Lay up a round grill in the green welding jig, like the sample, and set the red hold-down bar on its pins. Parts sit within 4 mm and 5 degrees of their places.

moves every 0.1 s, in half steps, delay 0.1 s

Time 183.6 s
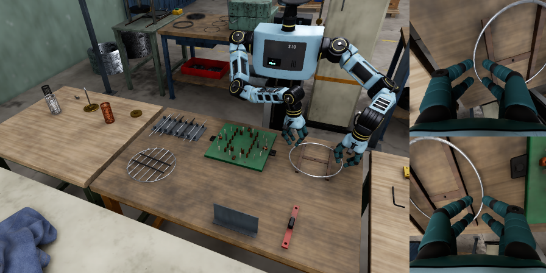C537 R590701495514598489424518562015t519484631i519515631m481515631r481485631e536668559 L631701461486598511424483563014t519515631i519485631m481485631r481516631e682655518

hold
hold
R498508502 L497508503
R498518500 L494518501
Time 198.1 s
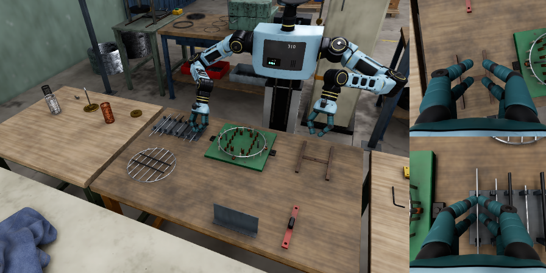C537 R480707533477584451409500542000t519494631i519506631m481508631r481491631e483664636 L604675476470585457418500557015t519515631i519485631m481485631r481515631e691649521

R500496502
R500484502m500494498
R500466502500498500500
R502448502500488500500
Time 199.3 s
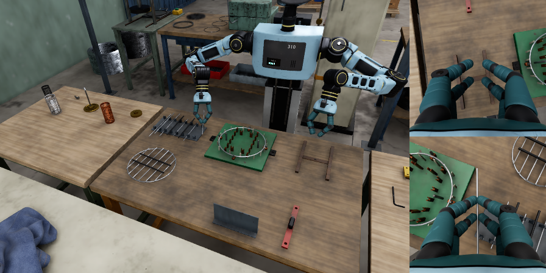C537 R489689526499584446400500501000t519493631i519506631m481508631r481491631e477656632 L604675476470585457418500557015t519515631i519485631m481485631r481515631e690650521

R553490461500454498500
R551494462498454500500
R553496461498456500500
R553496461498456500500i500496498
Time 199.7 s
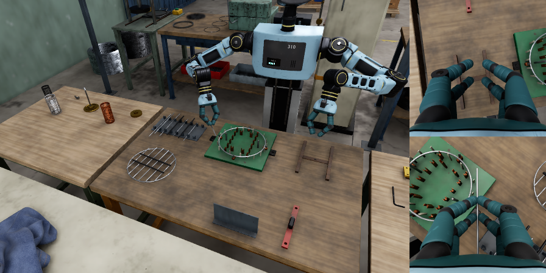C537 R499688519515584448404500473000t519493631i519506631m481508631r481491631e478661622 L604675476470585457418500557015t519515631i519485631m481485631r481515631e690650521

R553498463500456500500t500502499
R553498463500456498500
R551498464500456498500
R551498464500456500500
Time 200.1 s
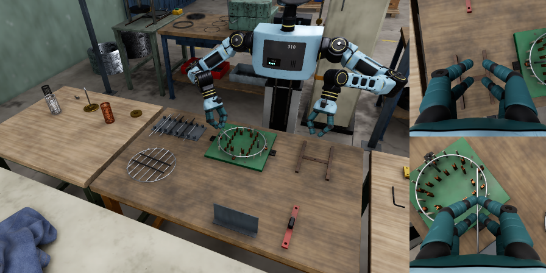C537 R508688512529584454415501448000t519493631i519506631m481508631r481491631e480665611 L604675476470585457418500557015t519515631i519485631m481485631r481515631e691649521

R551498464498456500500
R551500464498456500500
R552502466498456500500
R552504466500456500500
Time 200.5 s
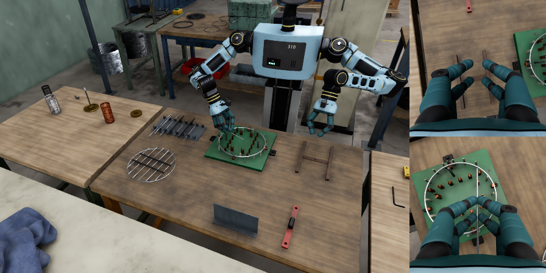C537 R518688505540584463432500426000t519493631i519506631m481508631r481491631e484667599 L604675476470585457418500557015t519515631i519485631m481485631r481515631e691649521

R552504466500458500500
R553510463500462500500
R549518464498468500500
R537526473t500502499
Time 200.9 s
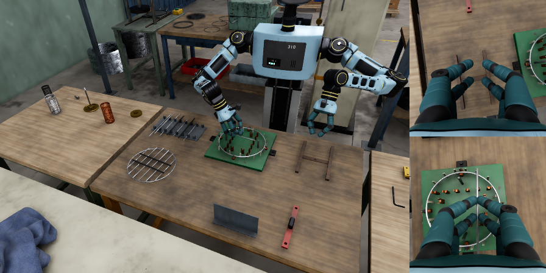C537 R527690499548584475453501412000t519493631i519506631m481508631r481491631e489667586 L604675476470585457418500557015t519515631i519485631m481485631r481515631e691649521

R521528485498492500500
R507520496
Ri500497498
hold
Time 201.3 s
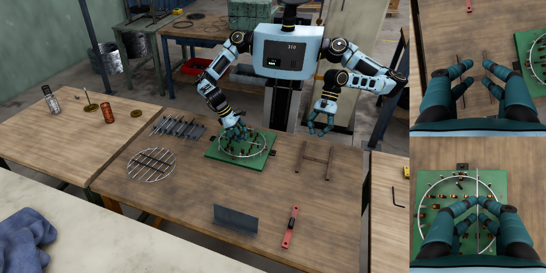C537 R531694496550584478459500409000t519493630i519506631m481508631r481491631e493668582 L604675476470585457418500557015t519515631i519485631m481485631r481515631e691649521

hold
R500498502
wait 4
R498500502
hold
hold
R499498504
hold
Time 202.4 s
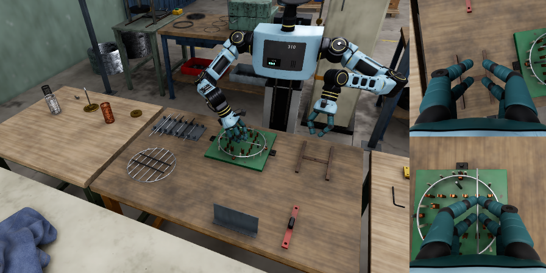C537 R531694496549584477459500409000t519493630i519506630m481508631r481491631e493668582 L604675476470585457418500557015t519515631i519485631m481485631r481515631e691649521

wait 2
R500512502
R500526502
R502538502
R500542502
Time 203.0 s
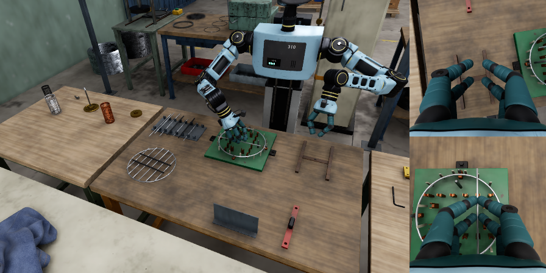C537 R531696496549584478459500409000t519493630i519506630m481508631r481491631e493669582 L604675476470585457418500557015t519515631i519485631m481485631r481515631e691649521

R500538502
R500528502
R500514502
hold
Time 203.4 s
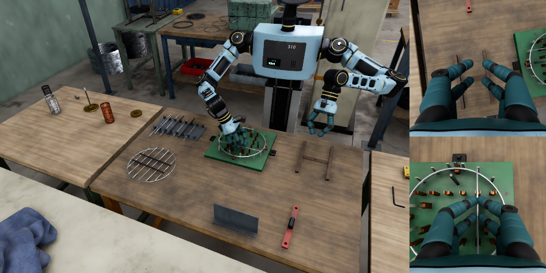C537 R531703496550584477459500409000t519493630i519506630m481508631r481491631e494671583 L604675476470585457418500557015t519515631i519485631m481485631r481515631e691649521

hold
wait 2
Rt500499499i500500499m500497498r500503498
Rt500493500i500507500m500503499r500497499
Rt500490501i500511501m500507500r500494500
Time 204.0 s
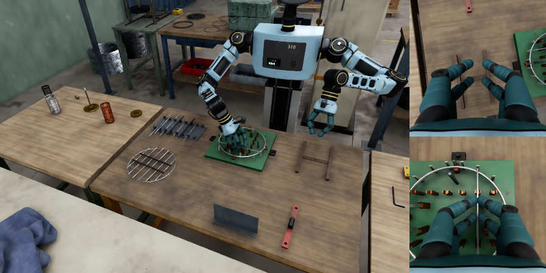C537 R531704496549584477459500409000t519492630i519507630m481508631r481491631e494671584 L604675476470585457418500557015t519515631i519485631m481485631r481515631e691649521

Ri500510501m500507500r500494500
hold
R500496502t500499500i500502500
R500482502
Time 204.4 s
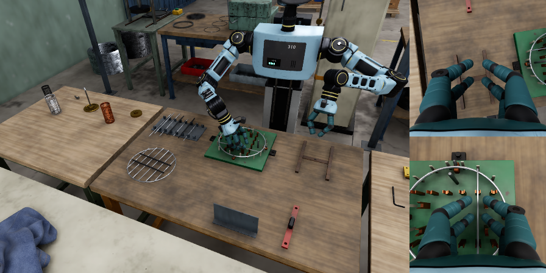C537 R531704496549584477459500409017t519483631i519517631m481515631r481485631e494671584 L604675476470585457418500557015t519515631i519485631m481485631r481515631e691649521

R498462502500502500500t500501500i500499500
R488438509500512500500
R473424518500522500500
R448432534500534498500
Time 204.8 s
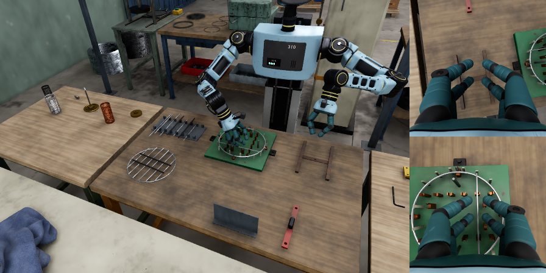C537 R529695497548584474453500412016t519484631i519516631m481516631r481485631e492669585 L604675476470585457418500557015t519515631i519485631m481485631r481515631e691649521

R429450547498540498500t500501500i500499500
R414470554498544498500
R409482560500544498500e455484592
R407492560500544498500
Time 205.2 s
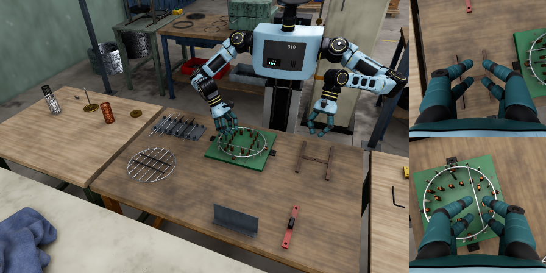C537 R517688504541583463434499425015t519485631i519515631m481516631r481485631e486668594 L604675476470585457418500557015t519515631i519485631m481485631r481515631e691649521

R407496560500544500500
R407500560500546500500
R407500560500546500500
R407500562498544500500
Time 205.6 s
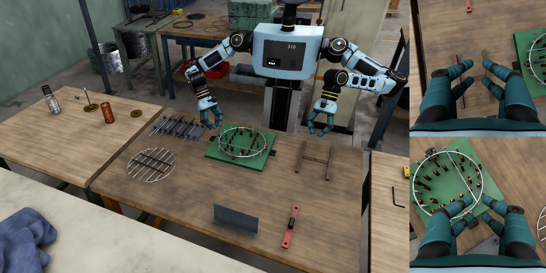C537 R500687514530583452416499446014t519485631i519515631m481516631r481485631e479663612 L604675476470585457418500557015t519515631i519485631m481485631r481515631e691649521

R407500562498544500500
R407500562500544500500
R409498560500546500500e495438577
R411498559500544500500e507466568
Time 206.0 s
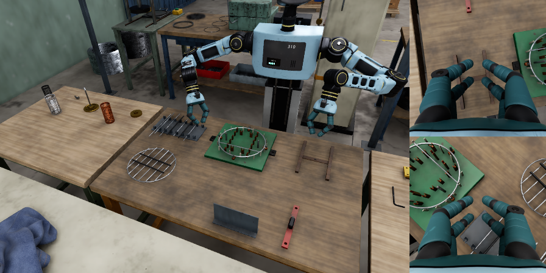C537 R482687525516582445404500472014t519485631i519515631m481516631r481485631e476654629 L604675476470585457418500557015t519515631i519485631m481485631r481515631e691649521

R411498559498544500500
R407500562498544500500
R406500564500546500500
R404502565500548502500
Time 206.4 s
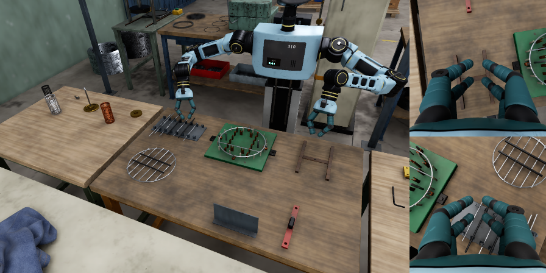C537 R463687537499581441400500502014t519485631i519515631m481516631r481485631e481655643 L604675476470585457418500557015t519515631i519485631m481485631r481515631e691649521

R406502564500548502500
R405504562500548500500
R407508562500546500500
R413518559500538500500e516514515
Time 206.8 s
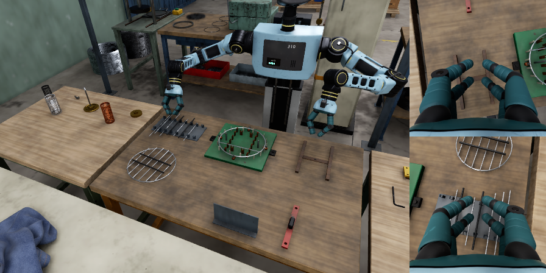C537 R448687546484581443404501527014t519485631i519515631m481516631r481485631e485660646 L604675476470585457418500557015t519515631i519485631m481485631r481515631e691649521

R426528554500528502500e513510511
R449534538502518502500
R474534522
R492524510
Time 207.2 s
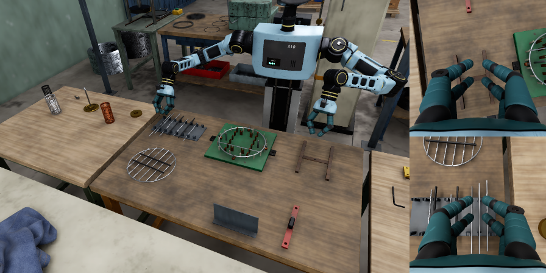C537 R435692554475581446409500542014t519485631i519515631m481516631r481485631e487662649 L603675476470585457418500557015t519515631i519485631m481485631r481515631e691649521

R498512502500500500500
hold
R502500502
hold
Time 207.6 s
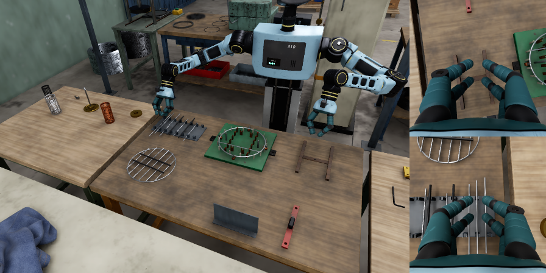C537 R435694555475581447409500542014t519485631i519515631m481516631r481485631e488663649 L603675476470585457418500557015t519515631i519485631m481485631r481515631e691649521

hold
hold
hold
R504498501
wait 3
R502510500
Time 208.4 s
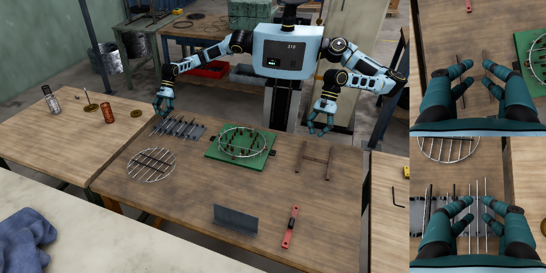C537 R435694555475581447409500542014t519485631i519515631m481516631r481485631e488663649 L604675476470585457418500557015t519515631i519485631m481485631r481515631e691649521

R502520500
R502534498
R502542498
R502544498
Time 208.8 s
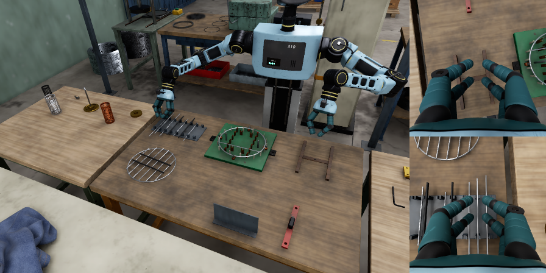C537 R435699554475581447409500542014t519485631i519515631m481516631r481485631e488663649 L604675476470585457418500557015t519515631i519485631m481485631r481515631e691649521

R502540500
R502530502
R502522502
R502512502
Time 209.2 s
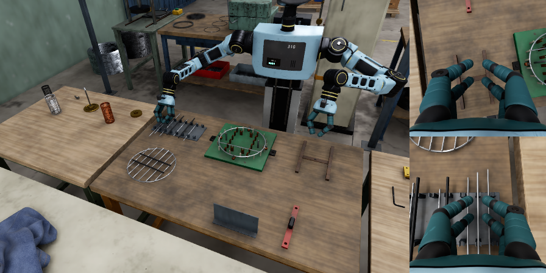C537 R435706554475581447409500542014t519485631i519515631m481516631r481485631e490665648 L603675476470585457418500557015t519515631i519485631m481485631r481515631e691649521

hold
hold
hold
Rt500505500i500495500m500495500r500505500
hold
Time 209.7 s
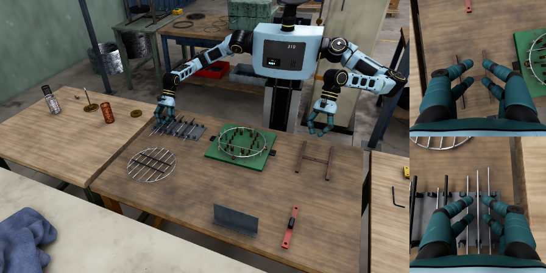C537 R435707554475581447409500542014t519485631i519515631m481515631r481485631e490666648 L604675476470585457418500557015t519515631i519485631m481485631r481515631e691649521

Rt500505500i500495500m500495500
Rt500505500i500495500m500495500r500505500
Rt500505500i500495500m500495500r500505500
Rt500505500i500495500m500495500r500505500
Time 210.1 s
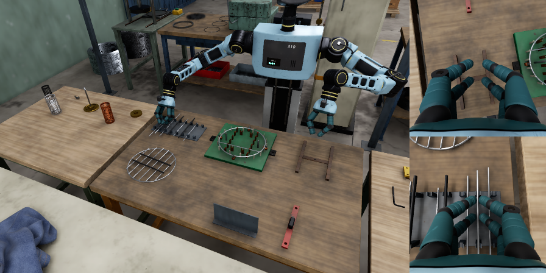C537 R435707554475581447409500542001t519492631i519509631m481510631r481491631e490666648 L604675476470585457418500557015t519515631i519485631m481485631r481515631e691649521

Rt500501499i500498499m500498499r500502499
Rt500503498i500494497m500493497r500507497
Rt500502498i500496497m500495497r500505497
Rt500502499r500504498
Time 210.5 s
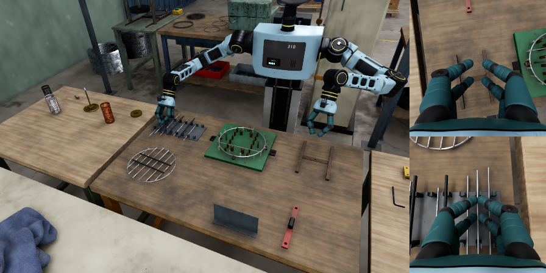C537 R435707554475581447409500542000t519494631i519507631m481508631r481492631e490666648 L604675476470585457418500557015t519515631i519485631m481485631r481515631e691649521

R500496502
R500482502
R502464502500498502500
R510438500500490502500
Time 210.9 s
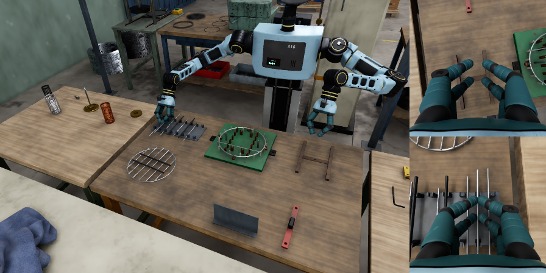C537 R435706554475581447409500542000t519494630i519507630m481508631r481492631e490666648 L603675476470585457418500557015t519515631i519485631m481485631r481515631e691649521

R520420496500480500500e484474502
R544418484500468500500e484474500
R570432474500460500500e485478499
R593454467500454500500e489486496
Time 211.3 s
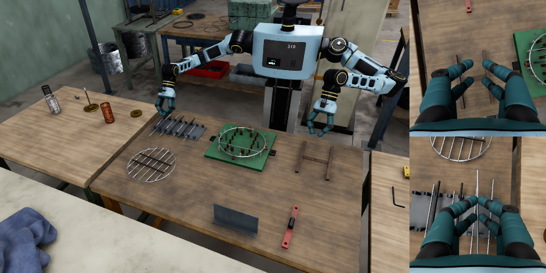C537 R442691552484581443404500527000t519494630i519507630m481508631r481492631e487661648 L603675476470585457418500557015t519515631i519485631m481485631r481515631e691649521

R603470464500454500500e491490496
R607484464500452498500e490492492
R609492463500452498500e487490489
R610498463500452498500e484486485
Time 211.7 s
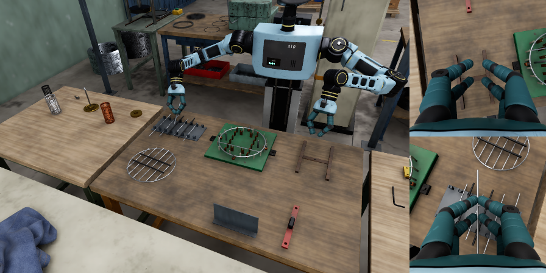C537 R458688546498581441400499502000t519494630i519507630m481508631r481492631e486660648 L604675476470585457418500557015t519515631i519485631m481485631r481515631e690649521

R610498463500454498500e480482482
R610498463500454498500e474476477
R610498463500452498500e469466470
R610498463498452498500
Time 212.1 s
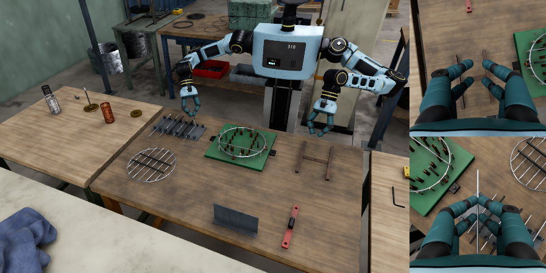C537 R478688539515581443403500474000t519494630i519507630m481508631r481492631e483657645 L604675476470585457418500557015t519515631i519485631m481485631r481515631e690650521

R611498465498452498500
R609500465500454498500e465458446
R606500468500454498500e479498435
R605498466500454498500
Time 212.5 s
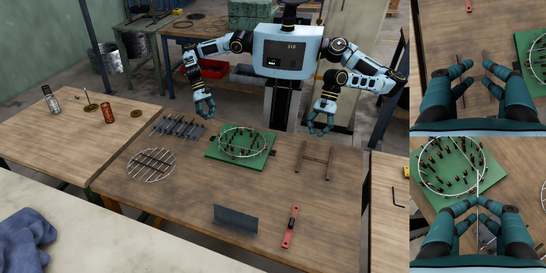C537 R498688532530581450415500448000t519494630i519507630m481508631r481492631e476649637 L604675476470585457418500557015t519515631i519485631m481485631r481515631e691649521

R607498465498454498500
R611498465498452500500
R609498465498454500500
R609500465500454500500
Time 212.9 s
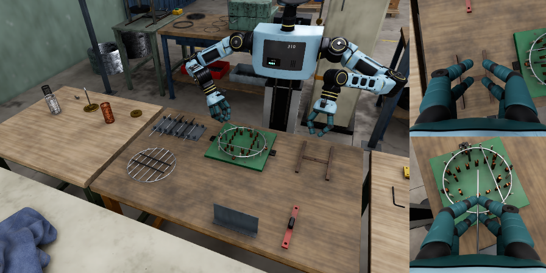C537 R517688526543581460433500426000t519494630i519507630m481508631r481492631e477659623 L604675476470585457418500557015t519515631i519485631m481485631r481515631e690649521

R607504465500456498500
R601512467500462498500
R590520471498472500500
R561526480498484500500
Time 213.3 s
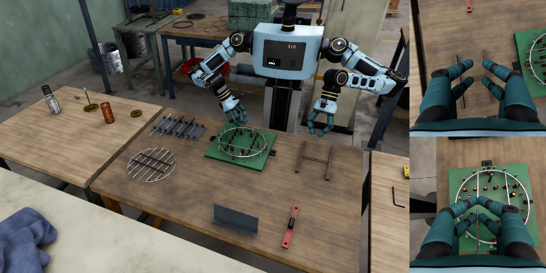C537 R536689520552581473454500411000t519494630i519507630m481508631r481492631e483668605 L604675476470585457418500557015t519515631i519485631m481485631r481515631e691649521

R533528491
R512520499
hold
hold
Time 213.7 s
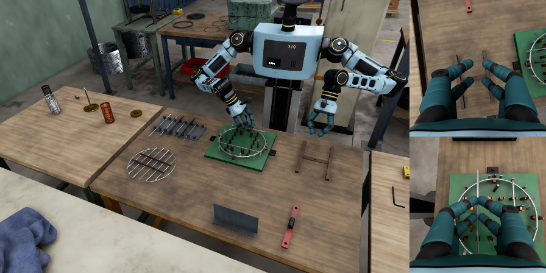C537 R542694518553581475459500409000t519494630i519507630m481508631r481492631e486671600 L604675476470585457418500557015t519515631i519485631m481485631r481515631e691649521

hold
R500500502
hold
R498500502
R498500502
R498500502
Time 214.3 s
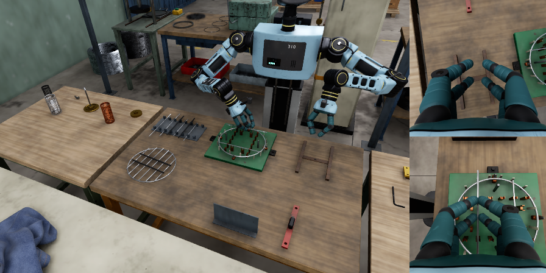C537 R542694518553581475458499409000t519494630i519507630m481508631r481492631e486671600 L604675476470585457418500557015t519515631i519485631m481485631r481515631e691649521

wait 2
R498512502500498500500
R498526502500498502500
R498538502
R499542504501498504500
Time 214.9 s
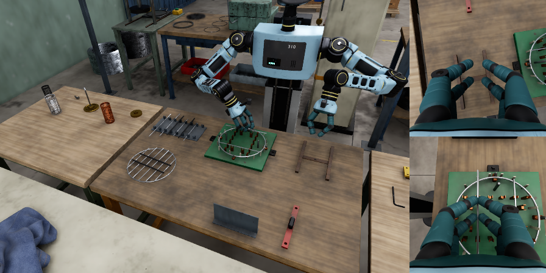C537 R541696518553581475459499409000t519494630i519507630m481508631r481492631e487672601 L604675476470585457418500557015t519515631i519485631m481485631r481515631e691649521

R499538504
R498528502
R500516502
hold
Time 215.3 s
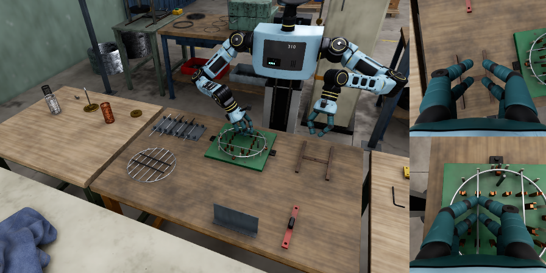C537 R541703518552582476460499408000t519494630i519507630m481508631r481492631e488673602 L604675476470585457418500557015t519515631i519485631m481485631r481515631e691649521

hold
R500500502
hold
Ri500497499
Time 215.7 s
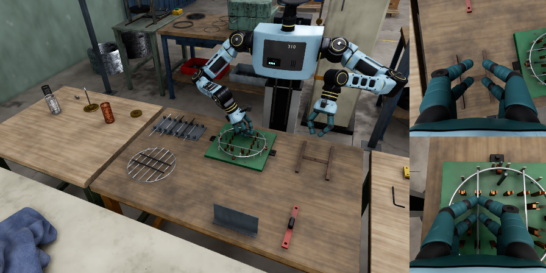C537 R541704518552582476460499408000t519494630i519507630m481508631r481492631e488673602 L604675476470585457418500557015t519515631i519485631m481485631r481515631e691649521

Rt500499500i500499500m500498499r500501499
Rt500494501i500505501m500504500r500496500
Rt500491501i500508501m500507500r500493500
Ri500508500m500507500r500493500
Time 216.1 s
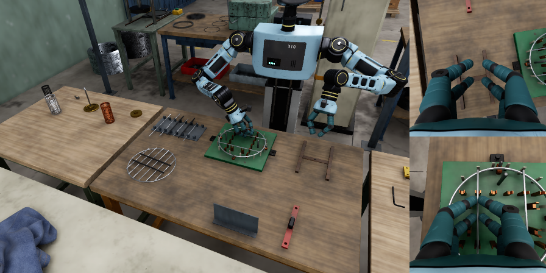C537 R541704518552582476460499408003t519490631i519509631m481510631r481490631e488673602 L604675476470585457418500557015t519515631i519485631m481485631r481515631e691649521

hold
Ri500503500r500498500
hold
R500496502
R500480502
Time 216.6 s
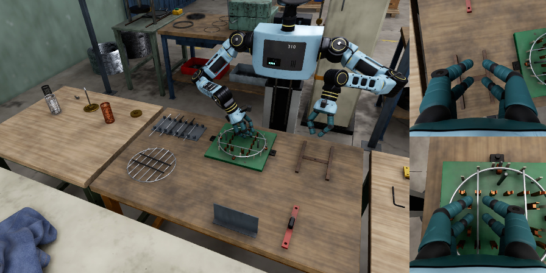C537 R541704518552582476460499408015t519484631i519516631m481516631r481484631e488673602 L604675476470585457418500557015t519515631i519485631m481485631r481515631e691649521

R498462502500502500500
R493444504500514500500
R483434506502526500500
R466438512502536500500
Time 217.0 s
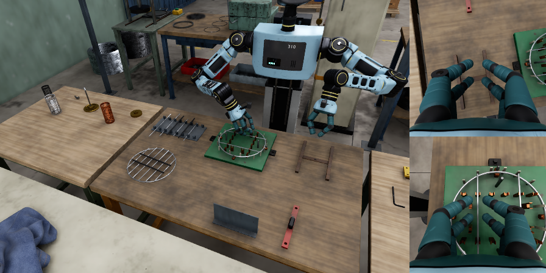C537 R541699518552582475457499410015t519484631i519516631m481516631r481484631e487672602 L604675476470585457418500557015t519515631i519485631m481485631r481515631e691649521

R451452517502540500500
R437468522500544500500
R432478524500544500500
R430486524500544500500
